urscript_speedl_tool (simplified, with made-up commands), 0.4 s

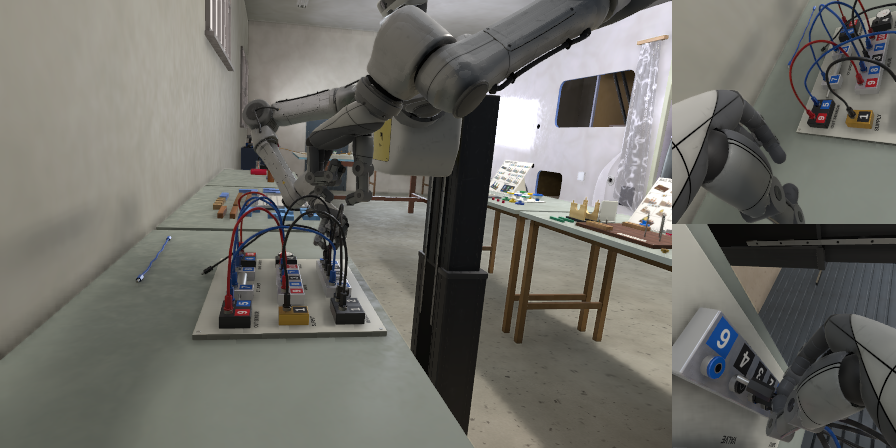R -12 304 1175, -24 63 -73, 97 12 -21, 0, tips 18 43 123, 19 58 124, 7 49 68, -11 46 60. L 10 96 643, 0 100 0, 81 0 -59, 12, tips 16 -30 122, 18 -71 124, 7 -47 80, -11 -43 71. Base. Camera 400, 1 20 98, 100 -5 0

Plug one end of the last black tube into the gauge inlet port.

right: speedl(in_tool([-0.005, -0.002, -0.002, 0.00, 0.00, 0.00]), a=5)
right: rq_move(255)
right: set_thumb([0.000, 0.000, 0.000])
right: set_index([0.000, 0.000, 0.000])
right: set_middle([0.000, 0.000, 0.000])
right: set_ring([0.000, 0.000, 0.000])
left: speedl(in_tool([0.000, 0.000, 0.000, 0.00, 0.00, 0.00]), a=5)
left: rq_move(224)
left: set_thumb([0.000, 0.000, 0.000])
left: set_index([0.000, 0.000, 0.000])
left: set_middle([0.000, 0.000, 0.000])
left: set_ring([0.000, 0.000, 0.000])
set_base([0.000, 0.000, 0.000])
